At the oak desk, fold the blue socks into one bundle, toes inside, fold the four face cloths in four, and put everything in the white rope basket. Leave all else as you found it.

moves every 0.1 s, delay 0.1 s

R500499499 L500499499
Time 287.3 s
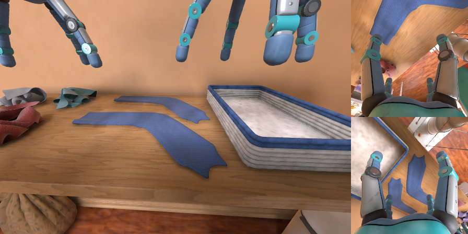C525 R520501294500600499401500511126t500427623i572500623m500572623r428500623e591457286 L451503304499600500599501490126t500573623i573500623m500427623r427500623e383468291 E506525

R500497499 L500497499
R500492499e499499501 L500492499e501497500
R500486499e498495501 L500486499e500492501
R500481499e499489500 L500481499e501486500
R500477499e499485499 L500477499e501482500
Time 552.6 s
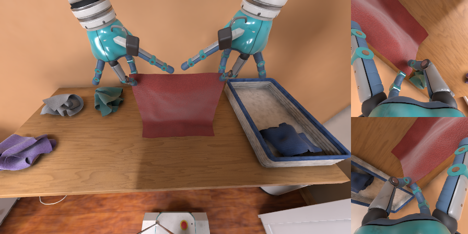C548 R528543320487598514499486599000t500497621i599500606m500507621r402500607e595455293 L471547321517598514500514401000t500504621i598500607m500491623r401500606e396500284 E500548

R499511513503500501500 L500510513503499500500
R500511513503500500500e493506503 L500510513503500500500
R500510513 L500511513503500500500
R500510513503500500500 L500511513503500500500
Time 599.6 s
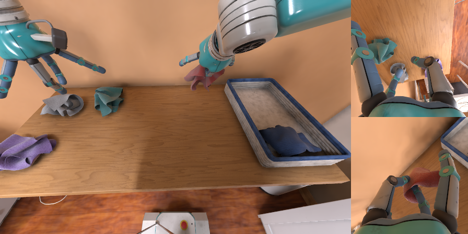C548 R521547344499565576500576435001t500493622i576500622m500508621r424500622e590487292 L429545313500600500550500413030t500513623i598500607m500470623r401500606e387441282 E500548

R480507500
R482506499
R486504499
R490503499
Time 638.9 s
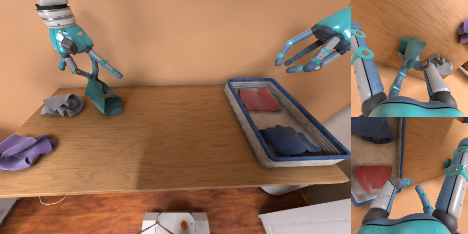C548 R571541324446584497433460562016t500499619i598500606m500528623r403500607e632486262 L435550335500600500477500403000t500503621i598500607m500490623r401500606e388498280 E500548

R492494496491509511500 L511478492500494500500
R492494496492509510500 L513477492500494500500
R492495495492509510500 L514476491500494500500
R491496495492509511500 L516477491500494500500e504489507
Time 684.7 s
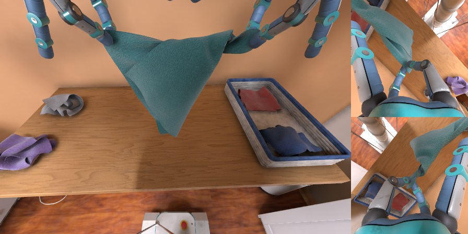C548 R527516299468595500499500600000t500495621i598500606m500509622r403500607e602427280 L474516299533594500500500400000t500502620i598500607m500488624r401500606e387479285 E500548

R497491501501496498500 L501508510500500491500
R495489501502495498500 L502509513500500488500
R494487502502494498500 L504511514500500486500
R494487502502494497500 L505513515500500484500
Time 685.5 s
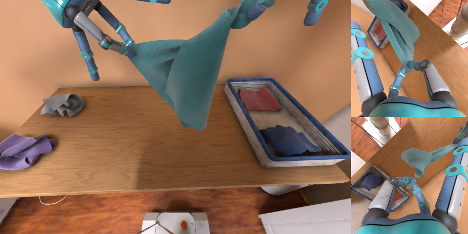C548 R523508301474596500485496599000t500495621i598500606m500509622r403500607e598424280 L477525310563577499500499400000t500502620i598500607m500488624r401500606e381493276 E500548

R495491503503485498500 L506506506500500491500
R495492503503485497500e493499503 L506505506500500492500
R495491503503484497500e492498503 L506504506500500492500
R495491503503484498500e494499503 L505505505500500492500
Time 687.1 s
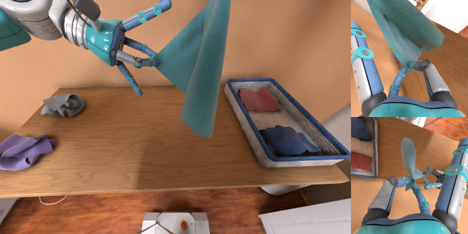C548 R515498307487599500411489544000t500495621i598500606m500509622r403500607e589425285 L487534318591542500500500400000t500502620i598500607m500488623r401500606e388515267 E500548

R496495500502485499500 L503501500500500497500
R497496500502485499500 L503501500
R496496501502484499500 L504501499500500498500
R497496500501485499500 L504501499500500498500
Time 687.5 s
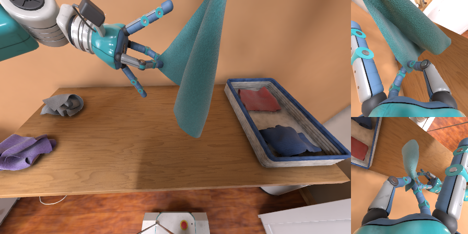C548 R514496307489599500403489522000t500495621i598500606m500509622r403500607e587426286 L489535318592539500500500400000t500502620i598500607m500488623r401500606e390517267 E500548

R498497499501491500500 L502500500500500498500
hold
R500498499500500500500
hold
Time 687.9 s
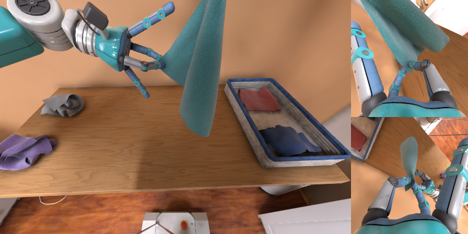C548 R513496308489599500401489507000t500495621i598500606m500509622r403500607e586427287 L490535319593536500500500400000t500502620i598500607m500488623r401500606e391519266 E500548

hold
hold
R500499499500499500500
R499498500501493499500 L501499499500499499500
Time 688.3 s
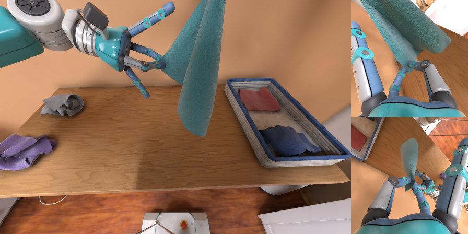C548 R513496308489599499401489507000t500495621i598500606m500509622r403500607e586427287 L490535319593536500500500400000t500502620i598500607m500488623r401500606e391519266 E500548

R497496500502487499500 L502500499500499498500
R496496500502484499500e496500501 L503501499500500498500
R497497500502484499500e496500501 L503501499500500498500
R498497500502484499500 L502500499500500497500
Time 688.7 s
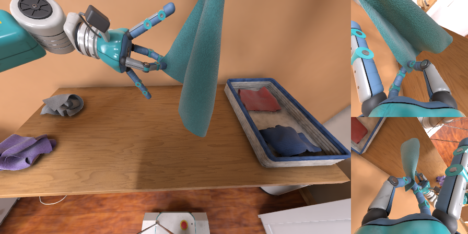C548 R512495308490600499401490491000t500495621i598500606m500509622r403500607e585428288 L491536319594534500500500400000t500502620i598500607m500488623r401500606e392520266 E500548

R498497500502484499500 L502500500501500497500
R498497500502484499500 L502500500500500498500
R498497499501485499500 L501500499500500498500
R499497499501485499500 L500500499500500498500
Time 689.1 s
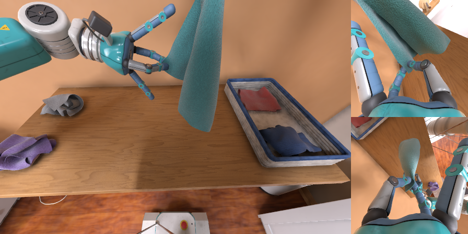C548 R511494309492600500406492467000t500495621i598500606m500509622r403500607e584429289 L492536319595531500500500400000t500502620i598500607m500488623r401500606e393522265 E500548

R499498499502484499500 L500499499500500498500
R500498499502484500500e500500500
R500498499502484500500
R500498499502484500500
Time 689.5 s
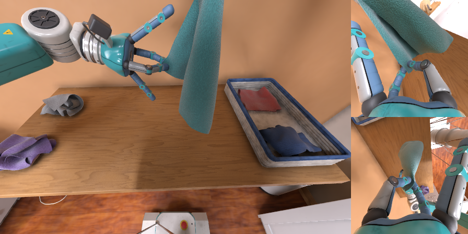C548 R511494309493600500418494443000t500495621i598500606m500509622r403500607e584430289 L492536319596528500500500400000t500502620i598500607m500488623r401500606e394523264 E500548

R500498498501484500500
R500498499501484500500
R500498499502484501500 L500499498500500501500
R500498499502484501500
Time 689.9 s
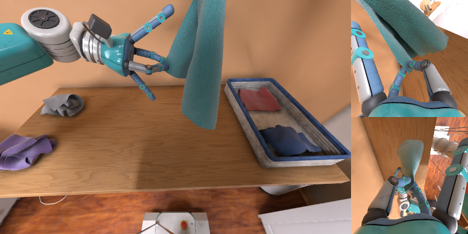C548 R511493309492600500432495427000t500495621i598500606m500509622r403500607e584431290 L492536319596528500500500400000t500502620i598500607m500488623r401500606e394523264 E500548

R501498499502484500500 L500498498
R501498499501485500500
R500499499501484500500e501501500
R500498499502484500500 L499499498500500501500
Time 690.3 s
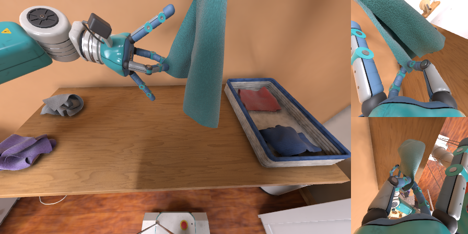C548 R511493309491600501455496411000t500495621i598500606m500509622r403500607e585433290 L492536318596529500500500400000t500502620i598500607m500488623r401500606e393523264 E500548

R500498499502484500500
R500498498501484501500
R500498499501485501500 L500499498
R500499499502485500500 L499499498500500501500
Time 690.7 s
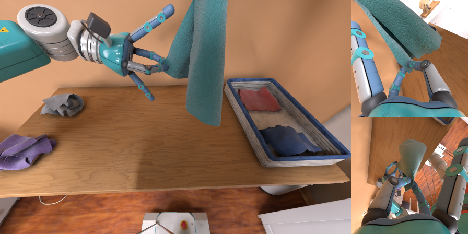C548 R511493309490599500478498402000t500495621i598500606m500509622r403500607e586435291 L491536318595530500500500400000t500502620i598500607m500488623r401500606e393522264 E500548

R500499499502484500500 L498499498
R500498499501485500500 L499498498
R500498499501488500500 L499498497
R500499499501491500500
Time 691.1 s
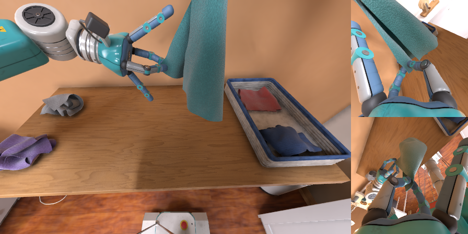C548 R511493309490599500498500400000t500495621i598500606m500509622r403500607e586436291 L491536318595531500500500400000t500502620i598500607m500488623r401500606e392522264 E500548

R500499499501493500500e500499500
hold
R500498498500499500500
hold
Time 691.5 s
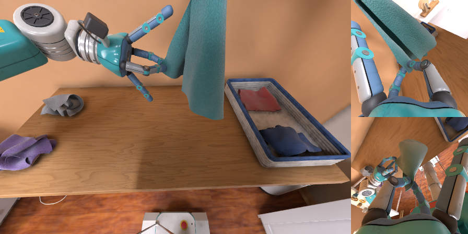C548 R511493309490599500509501400000t500495621i598500606m500509622r403500607e586437291 L491536317595531500500500400000t500502620i598500607m500488623r401500606e392522263 E500548

R500499499
hold
hold
hold
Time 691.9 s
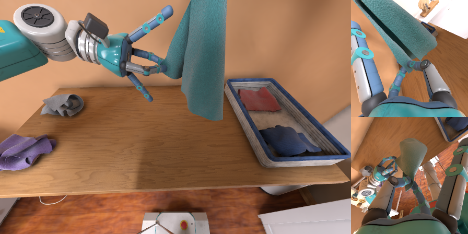C548 R511493309490599500509501400000t500495621i598500606m500509622r403500607e586437291 L491536317595531500500500400000t500502620i598500607m500488623r401500606e392522263 E500548

hold
hold
hold
hold
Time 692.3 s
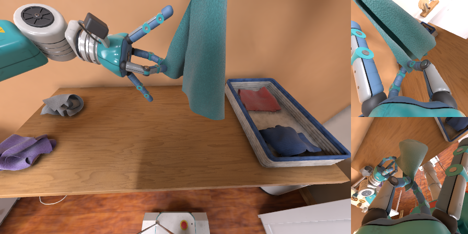C548 R511493309490599500509501400000t500495621i598500606m500509622r403500607e586437291 L491536317595531500500500400000t500502620i598500607m500488623r401500606e392522263 E500548

hold
hold
hold
hold
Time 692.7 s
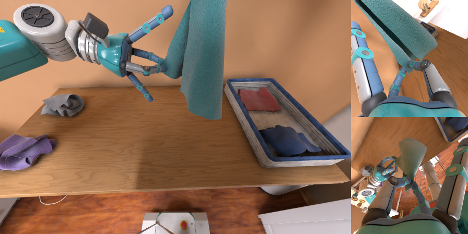C548 R511493309490599500509501400000t500495621i598500606m500509622r403500607e586437291 L491536317595531500500500400000t500502620i598500607m500488623r401500606e392522263 E500548

hold
hold
hold
hold
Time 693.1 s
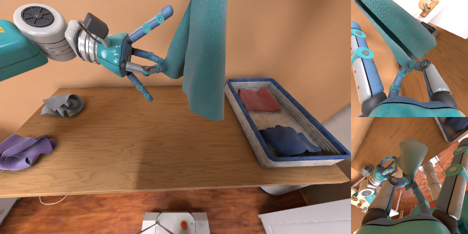C548 R511493309490599500509501400000t500495621i598500606m500509622r403500607e586437291 L491536317595531500500500400000t500502620i598500607m500488623r401500606e392522263 E500548

hold
hold
hold
hold
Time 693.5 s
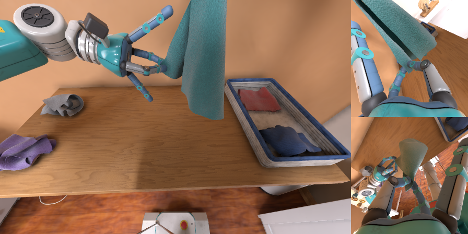C548 R511493309490599500509501400000t500495621i598500606m500509622r403500607e586437291 L491536317595531500500500400000t500502620i598500607m500488623r401500606e392522263 E500548

hold
hold
hold
Lt500518503m500491500
Lm500491499
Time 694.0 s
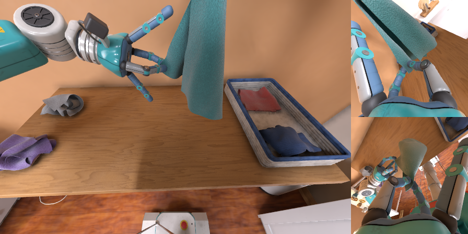C548 R511493309490599500509501400000t500495621i598500606m500509622r403500607e586437291 L491536317595531500500500400000t500502620i598500607m500488623r401500606e392522263 E500548

Lt500519503
Lt500512501m500489501
hold
Lt500503500
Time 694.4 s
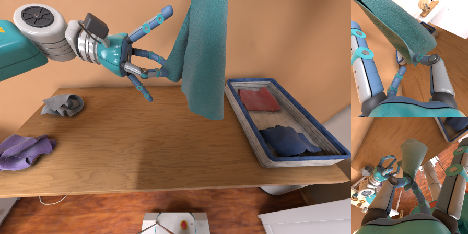C548 R511493309490599500509501400000t500495621i598500606m500509622r403500607e586437291 L491536317595531500500500400029t500522623i598500607m500480623r401500606e392522263 E500548

Lm500498500
hold
hold
hold
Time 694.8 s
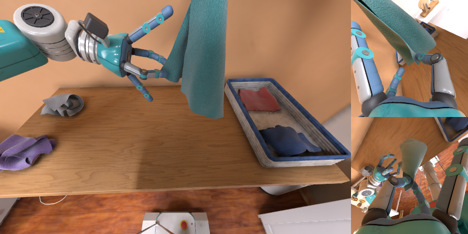C548 R511493309490599500509501400000t500495621i598500606m500509622r403500607e586437291 L491536317595531500500500400036t500525623i598500607m500475623r401500606e392522263 E500548

hold
hold
hold
L495499499
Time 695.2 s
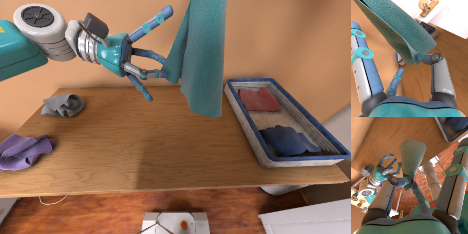C548 R511493309490599500509501400000t500495621i598500606m500509622r403500607e586437291 L491536317595531500500500400036t500525623i598500607m500475623r401500606e392522263 E500548

L490499498
L484500497500500498500
L480501496500500497500
L480504493500499496500
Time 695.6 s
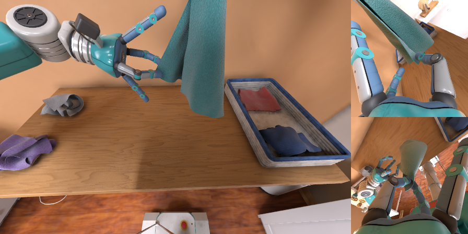C548 R511493309490599500509501400000t500495621i598500606m500509622r403500607e586437291 L487537317595530500500500400036t500525623i598500607m500475623r401500606e390522261 E500548

L484506490501497496500
L487510486501496496500
L489513484500496496500
L493511485500497497500
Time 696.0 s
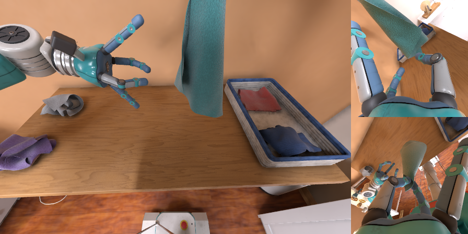C548 R511493309490599500509501400000t500495621i598500606m500509622r403500607e586437291 L479541312597523504505500400036t500525623i598500607m500475623r401500606e385527249 E500548

L497508489500498498500
L499504494
hold
hold
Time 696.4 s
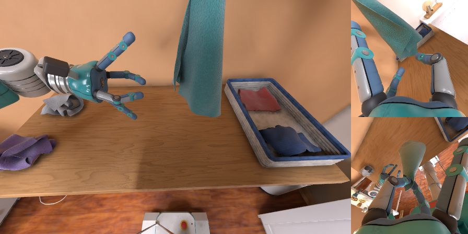C548 R511493309490599500509501400000t500495621i598500606m500509622r403500607e586437291 L477544308598521507507500400036t500525623i598500607m500475623r401500606e385529245 E500548

hold
hold
hold
hold
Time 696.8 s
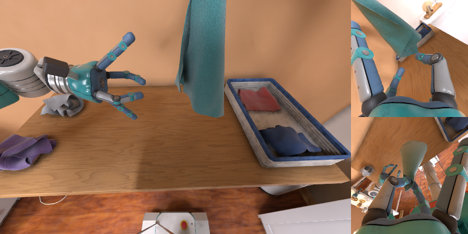C548 R511493309490599500509501400000t500495621i598500606m500509622r403500607e586437291 L477544308598521507507500400036t500525623i598500607m500475623r401500606e385529245 E500548

hold
hold
hold
hold
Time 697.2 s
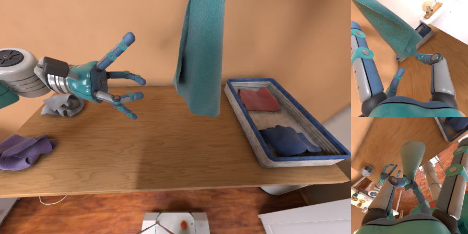C548 R511493309490599500509501400000t500495621i598500606m500509622r403500607e586437291 L477544308598521507507500400036t500525623i598500607m500475623r401500606e385529245 E500548

hold
hold
hold
hold
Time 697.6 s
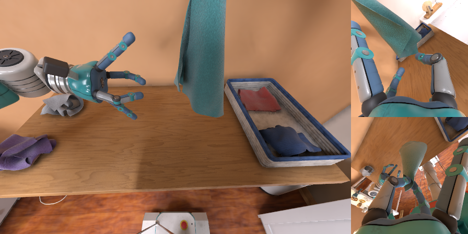C548 R511493309490599500509501400000t500495621i598500606m500509622r403500607e586437291 L477544308598521507507500400036t500525623i598500607m500475623r401500606e385529245 E500548

hold
hold
hold
hold
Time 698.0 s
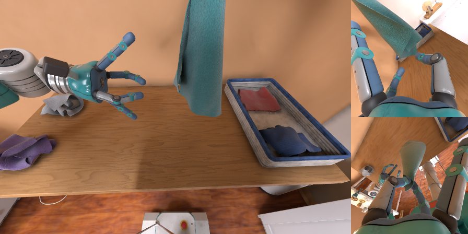C548 R511493309490599500509501400000t500495621i598500606m500509622r403500607e586437291 L477544308598521507507500400036t500525623i598500607m500475623r401500606e385529245 E500548

hold
hold
hold
hold
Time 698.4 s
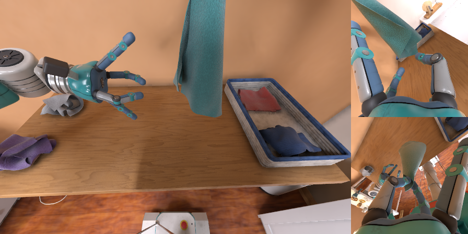C548 R511493309490599500509501400000t500495621i598500606m500509622r403500607e586437291 L477544308598521507507500400036t500525623i598500607m500475623r401500606e385529245 E500548

hold
hold
hold
hold
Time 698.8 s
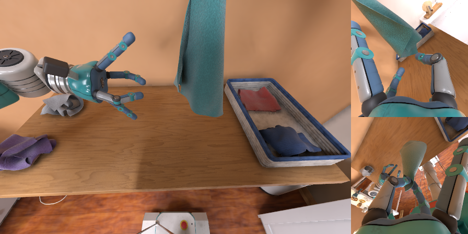C548 R511493309490599500509501400000t500495621i598500606m500509622r403500607e586437291 L477544308598521507507500400036t500525623i598500607m500475623r401500606e385529245 E500548

hold
hold
hold
hold
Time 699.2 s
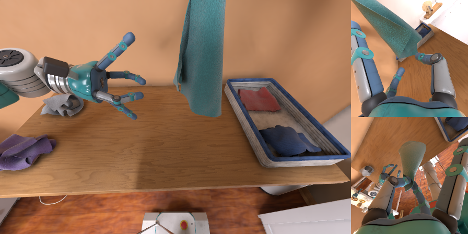C548 R511493309490599500509501400000t500495621i598500606m500509622r403500607e586437291 L477544308598521507507500400036t500525623i598500607m500475623r401500606e385529245 E500548

hold
hold
hold
hold
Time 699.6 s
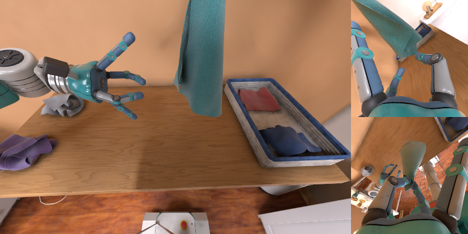C548 R511493309490599500509501400000t500495621i598500606m500509622r403500607e586437291 L477544308598521507507500400036t500525623i598500607m500475623r401500606e385529245 E500548

hold
hold
hold
hold
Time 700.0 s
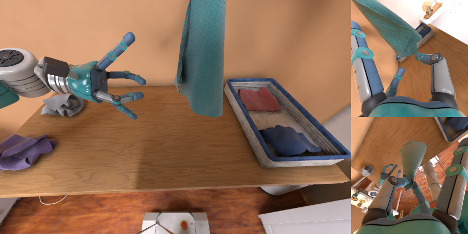C548 R511493309490599500509501400000t500495621i598500606m500509622r403500607e586437291 L477544308598521507507500400036t500525623i598500607m500475623r401500606e385529245 E500548

hold
hold
hold
hold
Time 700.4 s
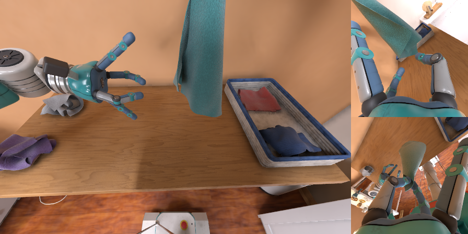C548 R511493309490599500509501400000t500495621i598500606m500509622r403500607e586437291 L477544308598521507507500400036t500525623i598500607m500475623r401500606e385529245 E500548

hold
hold
hold
R500498500501498499500
R500498500501496498500
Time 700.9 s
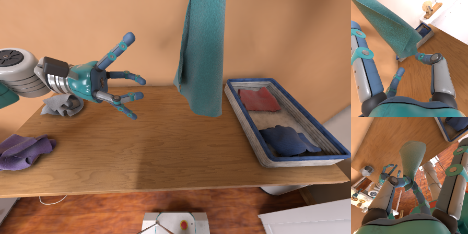C548 R511493309490599500509501400000t500495621i598500606m500509622r403500607e586437291 L477544308598521507507500400036t500525623i598500607m500475623r401500606e385529245 E500548

R500498501501494497500 L499499500
R500498501501492496500 L499499500500500499500
R500498502502490495500
R500498503502489494500 L500499500
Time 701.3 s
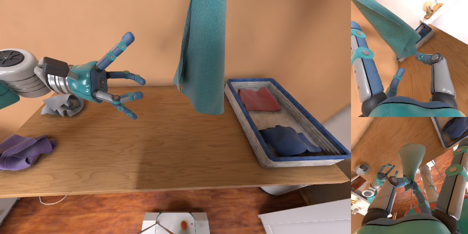C548 R511493310495600501520502402000t500495621i598500606m500509622r403500607e584436292 L477544309598520507507500400036t500525623i598500607m500475623r401500606e385529245 E500548

R500498502502489494500 L499499500
R500498502502489494500 L499500500501500499500
R500498503502489494500 L499500500
R500498503502488494500 L499499499500500499500
